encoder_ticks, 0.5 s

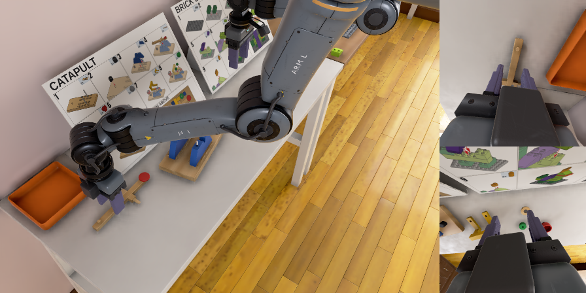R joints -5 1 -7 95 1 -90 6, 400 -203 108, 0 0 -100, 0 -100 0, 60. L joints 10 -2 24 70 26 -77 39, 428 400 40, 0 0 -100, 100 -5 0, 40. Torso joints 563. Base. Camera -43 705 782, 33 -59 -73, -87 -50 1
1991,2056,1968,3133,2054,1021,2121,60,2159,2022,2320,2842,2339,1177,2492,40,563,0,0,2048

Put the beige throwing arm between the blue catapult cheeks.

1991,2056,1969,3133,2054,1021,2121,60,2183,2023,2340,2767,2317,1234,2496,0,563,0,0,2048
